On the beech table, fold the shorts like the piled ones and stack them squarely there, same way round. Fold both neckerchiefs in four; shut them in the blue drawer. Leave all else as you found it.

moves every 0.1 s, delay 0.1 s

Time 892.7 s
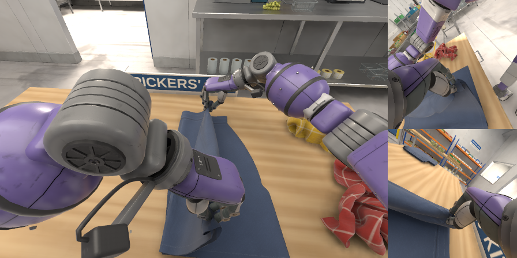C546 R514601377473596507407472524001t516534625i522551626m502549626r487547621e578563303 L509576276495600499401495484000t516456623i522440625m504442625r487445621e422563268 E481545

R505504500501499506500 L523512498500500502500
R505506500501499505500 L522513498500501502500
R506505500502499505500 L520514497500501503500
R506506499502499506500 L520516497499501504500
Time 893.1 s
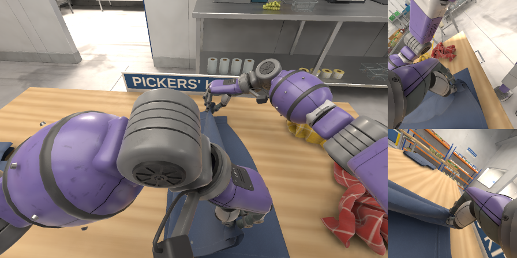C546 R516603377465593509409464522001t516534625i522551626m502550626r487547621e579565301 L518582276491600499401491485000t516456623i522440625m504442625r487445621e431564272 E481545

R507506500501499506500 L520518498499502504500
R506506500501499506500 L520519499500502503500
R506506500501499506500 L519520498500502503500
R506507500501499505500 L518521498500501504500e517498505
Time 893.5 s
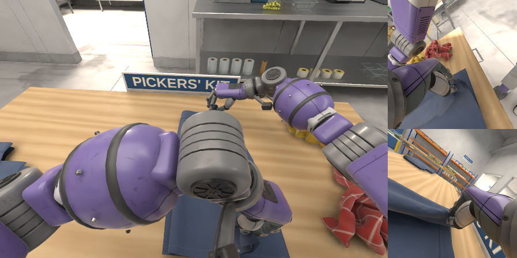C546 R518605377457590510413455520001t516534625i522551626m502550626r487547621e579568300 L526590275486599498402486487000t516456623i522440625m504442625r487445621e440566274 E481545

R506507500501499505500 L518522498500501504500e516493507
R505507500502499506500 L517522499500501504500e518500503
R505507500502499506500 L516521499499503504500e520507499
R505508500501499506500 L516522498499503505500
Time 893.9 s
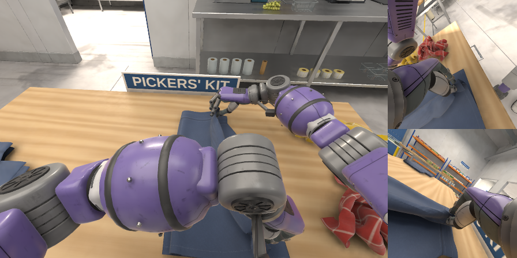C546 R520608377449585511416448518001t516535625i522551626m502550626r487547621e578570299 L533599274479598498403479490000t516456623i522440625m504442625r487445621e447566276 E481545

R504508500501499505500 L514521499500503505500
R504507500501499505500 L512520499500503504500
R503506500501500504500 L510517499500503503500
R502505500501500503500 L509515499500502503500
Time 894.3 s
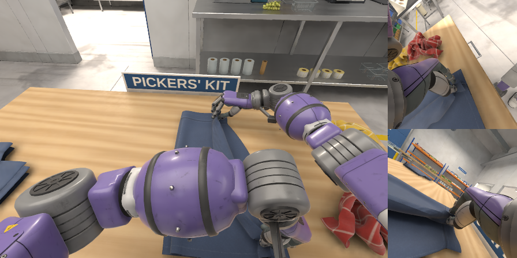C546 R522611376443581512420442516001t516535625i522551626m502550626r487547621e575571300 L539608274472596498404472494000t516456623i522440625m504442625r487445621e455568275 E481545

R502504500500500503500 L507512499500502502500
R501503500 L505509499500502502500
R500501500500500501500
R500500501
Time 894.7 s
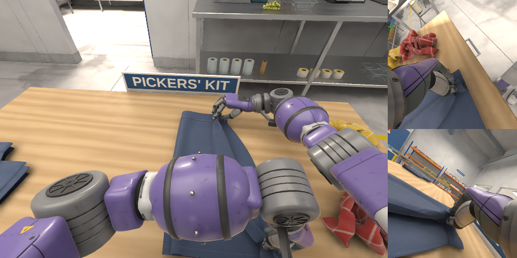C546 R522612376440579512423439516001t516535625i522551626m502550626r487547621e573572300 L541612274469595499405469497000t516456623i522440625m504442625r487445621e460569275 E481545

hold
hold
Rt504541479i496473486 Lm501512495
Rt502527489i498486494m502497497r499509502 Lt502480489i499510496m500503498r500493501
Rt499497499i500512501m502519501r499521502 Lt500510500i499491501m500486501r500486501
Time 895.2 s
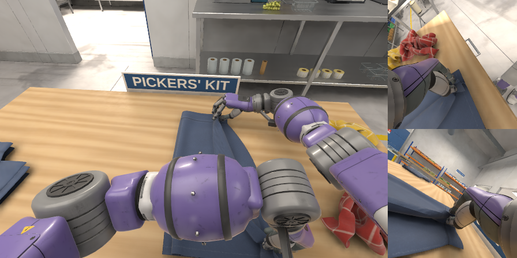C546 R522612377440579512423439516001t516535625i522551626m502550626r487547622e572572300 L541612274469595499405469497000t516456623i522440625m504442625r487445621e460569275 E481545

Rt499477500i499529500m500527500r498536501 Lt499533502i499478501m500479501r500475501
Rt499471500i499531499m501529499r500525499 Lt499538502i499476501m501481501r500481500
Rt499476500i499523498m501518498r502512498 Lt499527501i500484500m500485500
Rt500491500i500509499r502506498 Lt500510499i500495499m500492499r500493499
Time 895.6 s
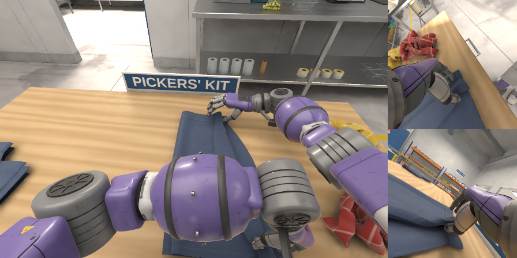C546 R522612377440579512423439516052t515513625i521580626m503580626r486580623e573572300 L541612274469595499405469497051t515486625i521418626m504422626r487421622e460569275 E481545

Rt500499500
Rm500501500
Ri500499500
hold
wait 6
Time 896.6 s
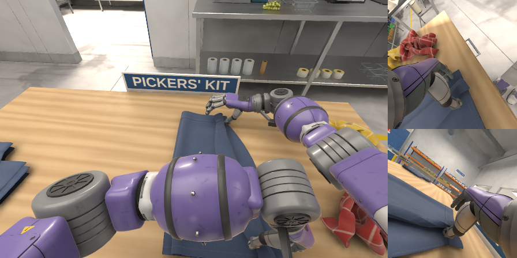C546 R522612377440579512423439516060t515509624i521584625m504584625r488585621e573572300 L541612274469595499405469497060t515491624i521416625m504416625r487415622e460569275 E481545

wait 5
R500493500500500498500 L500493500500500498500
R501486499499500495500 L498484500500500496500
R502479499499501492500 L495475500500500495500
R502474498498501491500 L492470501500500494500e483486507
